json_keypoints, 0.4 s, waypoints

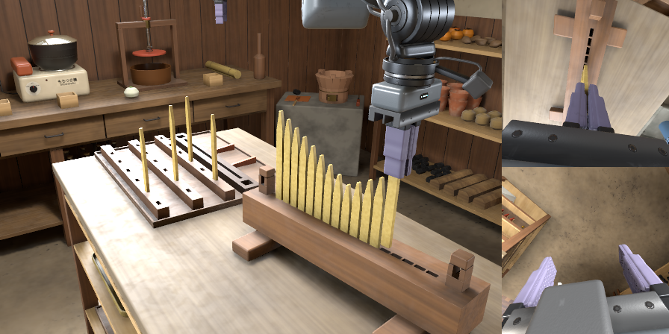R 397 -431 1193, 0 0 -100, 0 -100 0, 94. L -40 850 1113, 0 0 -100, 71 70 0, 6. Base. Camera 114 1488 1376, 8 -92 -39, -100 -9 -1
{"right": {"points": [396.6, -430.8, 1313.0, 396.6, -373.8, 1193.0, 396.6, -487.8, 1193.0]}, "left": {"points": [-40.0, 850.6, 1233.3, -30.6, 859.5, 1113.3, -49.1, 841.3, 1113.3]}, "base": [0.0, 0.0, 0.000]}

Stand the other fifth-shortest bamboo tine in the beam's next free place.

{"right": {"points": [396.6, -430.8, 1313.0, 396.6, -373.7, 1193.0, 396.6, -487.7, 1193.0]}, "left": {"points": [-39.8, 849.7, 1229.3, -32.6, 856.5, 1109.3, -46.8, 842.4, 1109.3]}}
